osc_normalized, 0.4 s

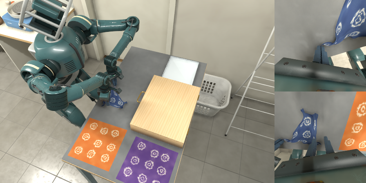R 348 -89 72, -1 0 -100, 32 -95 0, 26. L 293 92 15, -1 1 -100, -56 -83 0, 2. Base. Camera 827 -661 1091, -27 55 -79, 92 38 -5

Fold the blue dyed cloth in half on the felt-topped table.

[0.259, 0.034, 0.002, 0.000, -0.002, -0.204, 0.53, 0.000, 0.000, 0.000, 0.000, 0.000, 0.000, 0.97, 0.000, 0.000, 0.000]
